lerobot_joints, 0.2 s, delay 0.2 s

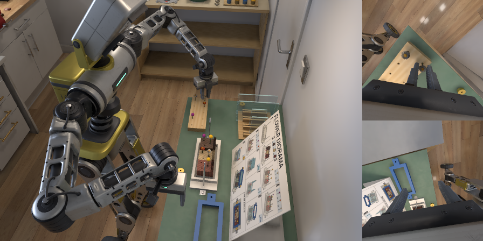R joints 80 70 -74 118 90 -98 129, 378 -299 234, 0 -1 -100, -99 -14 0, 78. L joints 78 85 -109 110 -103 62 -22, 324 412 56, 0 0 -100, 78 63 0, 20. Torso joints 467. Base. Camera 581 -750 1065, -23 67 -71, 96 30 -2
{"right_j1.pos": 79.6, "right_j2.pos": 69.7, "right_j3.pos": -73.7, "right_j4.pos": 117.6, "right_j5.pos": 89.7, "right_j6.pos": -97.7, "right_j7.pos": 129.4, "right_grip.pos": 71, "left_j1.pos": 77.8, "left_j2.pos": 84.6, "left_j3.pos": -108.6, "left_j4.pos": 110.1, "left_j5.pos": -102.8, "left_j6.pos": 61.9, "left_j7.pos": -22.3, "left_grip.pos": 18, "t1.pos": 467.3, "forward.pos": 0.0, "left.pos": 0.0, "turn_left.pos": 0.0}

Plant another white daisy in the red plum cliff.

{"right_j1.pos": 79.6, "right_j2.pos": 69.7, "right_j3.pos": -73.7, "right_j4.pos": 117.6, "right_j5.pos": 89.7, "right_j6.pos": -97.7, "right_j7.pos": 129.3, "right_grip.pos": 71, "left_j1.pos": 79.1, "left_j2.pos": 86.0, "left_j3.pos": -107.0, "left_j4.pos": 111.8, "left_j5.pos": -101.9, "left_j6.pos": 64.7, "left_j7.pos": -22.7, "left_grip.pos": 16, "t1.pos": 467.4, "forward.pos": 0.0, "left.pos": 0.0, "turn_left.pos": 0.0}
